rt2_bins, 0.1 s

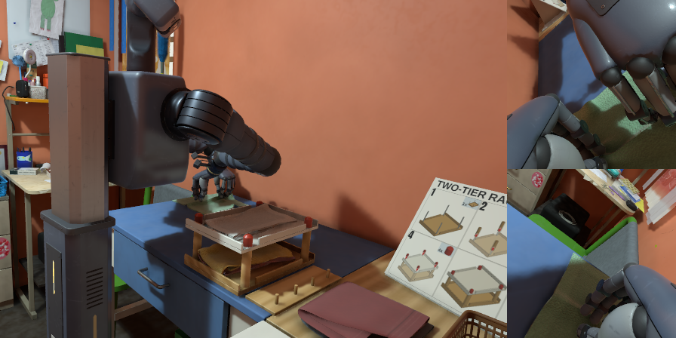R 480 231 37, 1 8 -100, 12 99 8, 7, tips 15 35 124, 21 59 125, 5 56 125, -12 59 122, -28 61 109. L 602 219 30, -1 -7 -100, 11 99 -7, 0, tips 15 -32 124, 21 -47 125, 3 -45 124, -12 -47 121, -28 -49 109. Base. Camera -499 -839 432, 76 62 -18, 64 -76 7

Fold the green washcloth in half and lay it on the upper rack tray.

0 129 128 130 126 128 128 202 128 128 128 128 128 128 128 128 128 128 128 128 127 130 128 129 127 130 130 128 128 255 128 128 128 128 128 128 128 128 128 128 128 128 128 128 128 128 128 128
